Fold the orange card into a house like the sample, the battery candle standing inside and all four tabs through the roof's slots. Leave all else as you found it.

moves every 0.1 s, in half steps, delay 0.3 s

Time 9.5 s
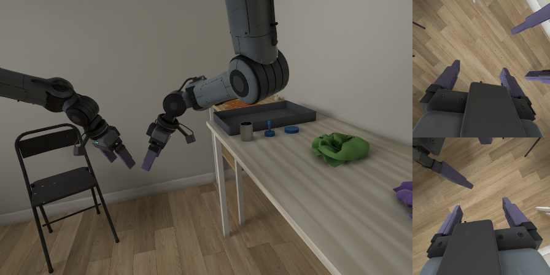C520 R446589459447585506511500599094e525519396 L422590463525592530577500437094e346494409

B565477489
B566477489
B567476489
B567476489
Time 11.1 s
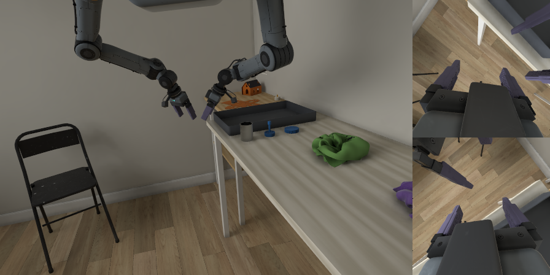C520 R493589582449585513525500597094e563519509 L470590589529592527568500426094e387494547

B563478489
B561478490
B560479490
B558480490
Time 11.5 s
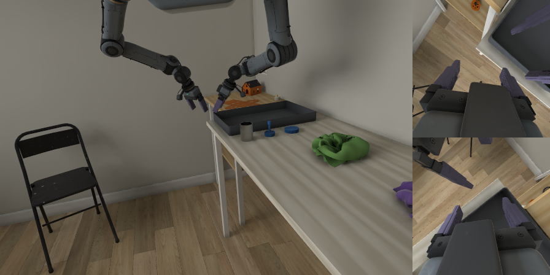C520 R508589611449585515528500596094e575519535 L485590619530592526565500424094e400494579

B556480491
B553481491
B550482491
B548483492
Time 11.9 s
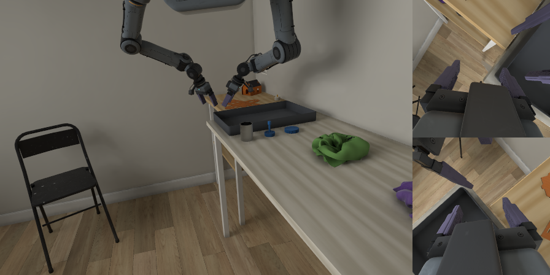C520 R521589637450585516531500595094e586519558 L499590646530592525563500422094e413494608

B546484493
B543485493
B540486493
B537487494
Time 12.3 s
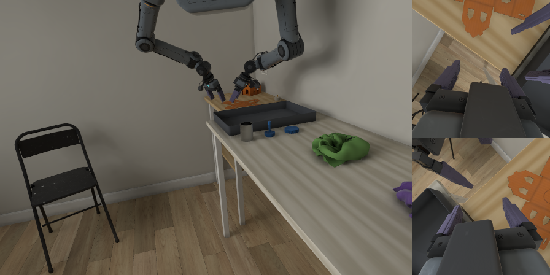C520 R535589661450585518534500594094e595519577 L513590670531592524560500420094e424494631

B533489494
B530490495
B527491496
B517489496
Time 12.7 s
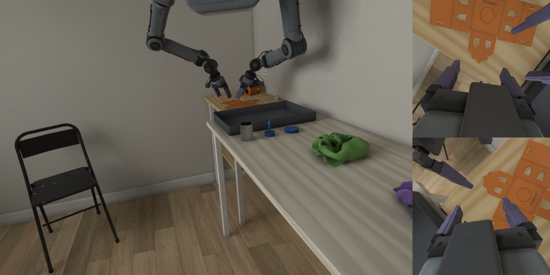C520 R543589675451585519535500594094e603519592 L521590684532592523559500419094e433494649

B507488496
B502490497
B500496498
hold
